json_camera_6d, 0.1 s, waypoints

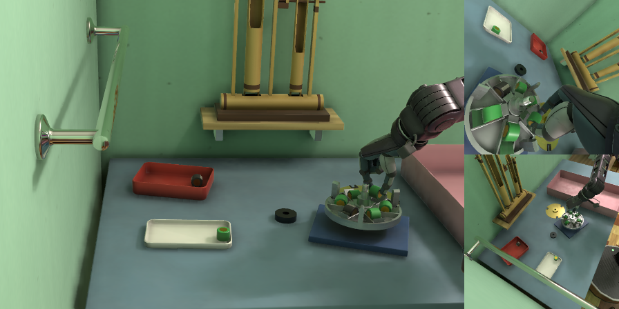R 262 58 1257, 8 88 47, -75 -26 61, 7, tips 14 25 104, 13 50 105, 6 38 53, -9 35 47, -18 35 43. Base. Camera 1373, 4 -93 -36
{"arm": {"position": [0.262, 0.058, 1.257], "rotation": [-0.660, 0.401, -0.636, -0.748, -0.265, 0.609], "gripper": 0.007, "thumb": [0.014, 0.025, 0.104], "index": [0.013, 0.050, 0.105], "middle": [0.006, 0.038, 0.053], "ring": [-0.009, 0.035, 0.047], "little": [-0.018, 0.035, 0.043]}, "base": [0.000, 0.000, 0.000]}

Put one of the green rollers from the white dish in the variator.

{"arm": {"position": [0.261, 0.068, 1.260], "rotation": [-0.657, 0.402, -0.638, -0.750, -0.263, 0.606], "gripper": 0.000, "thumb": [0.015, 0.041, 0.100], "index": [0.016, 0.034, 0.100], "middle": [0.006, 0.038, 0.053], "ring": [-0.008, 0.035, 0.048], "little": [-0.018, 0.034, 0.043]}, "base": [0.000, 0.000, 0.000]}
